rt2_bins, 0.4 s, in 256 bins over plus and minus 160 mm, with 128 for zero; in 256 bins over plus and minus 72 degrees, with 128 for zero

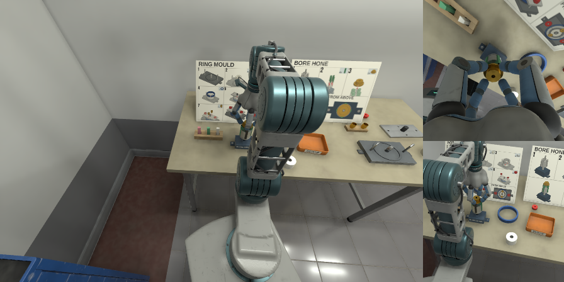R 476 -154 151, 0 0 -100, -49 -87 0, 40, tips 0 -29 157, 29 0 157, 0 29 157, -29 0 157. Camera 14 141 653, 62 -18 -77, -28 -96 0

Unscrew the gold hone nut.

0 128 127 128 128 128 58 216 128 137 129 120 128 128 128 120 128 137 128 128
